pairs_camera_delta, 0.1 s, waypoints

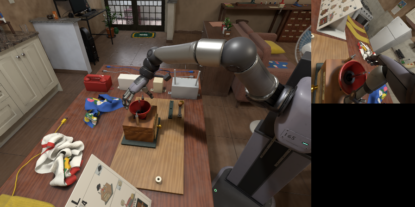R -68 -4 690, 4 78 62, -85 36 -39, 81, tips 13 -21 98, 18 99 99, 3 100 100, -10 100 96. Base. Camera 1501, -1 -76 -65

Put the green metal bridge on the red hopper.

position x=-1 y=-26 z=-22 rotation rx=-0.1 ry=-0.1 rz=+0.2 thumb thumb_x=+0 thumb_y=+0 thumb_z=+0 index index_x=+0 index_y=+0 index_z=+0 middle middle_x=+0 middle_y=+1 middle_z=-1 ring ring_x=+0 ring_y=+0 ring_z=+0 | base forward=-1 left=+0 turn_left=+0.0
